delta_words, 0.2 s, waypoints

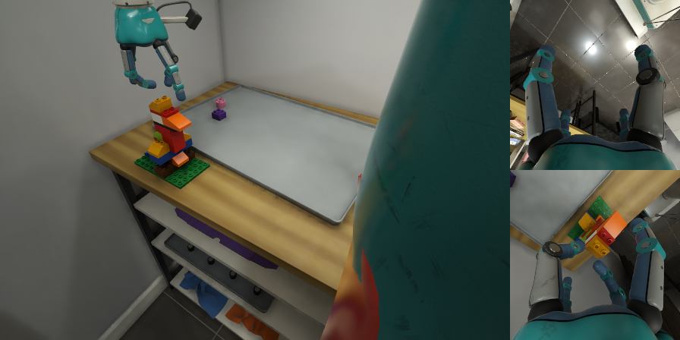R -188 178 461, 0 100 0, -57 0 -82, 21, tips 0 -28 123, 67 0 125, 0 6 113, -69 0 125. L -295 191 -511, 0 100 0, 53 0 85, 126, tips 0 73 123, 73 0 123, 0 -73 123, -73 0 123. Base. Head -58 40. Camera 376, 0 64 77, 100 0 0

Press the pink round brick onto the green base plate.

R close 10t500500500i485500503m500490491r515500503 B500500500
